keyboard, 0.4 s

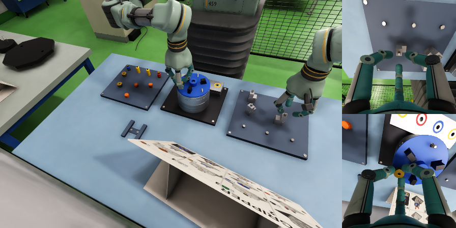R -13 470 505, 0 100 0, 81 0 -59, 21, tips 0 -18 146, 18 5 146, -11 14 146. L 347 506 377, 0 100 0, -99 0 -15, 31, tips 0 24 146, 21 -12 146, -20 -12 146. Base. Camera 590, -8 79 60, 99 10 0

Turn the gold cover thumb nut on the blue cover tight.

R> d1 z7 thumb 0 -3 0 index 3 1 0 middle -4 2 0
